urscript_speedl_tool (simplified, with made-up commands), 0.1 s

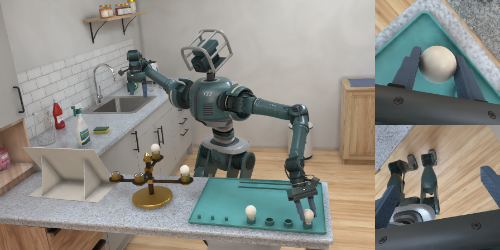R -311 483 2051, 0 100 0, -69 0 72, 110. L 406 866 1335, 15 89 -43, -94 -1 -35, 44. Base. Camera 920, -3 32 95, 100 9 0

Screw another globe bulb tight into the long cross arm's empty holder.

right: speedl(in_tool([0.000, 0.000, 0.000, 0.00, 0.00, 0.00]), a=5)
right: rq_move(0)
left: speedl(in_tool([0.057, 0.003, -0.130, 0.00, 0.00, 0.00]), a=5)
left: rq_move(163)
set_base([0.000, 0.000, 0.00])
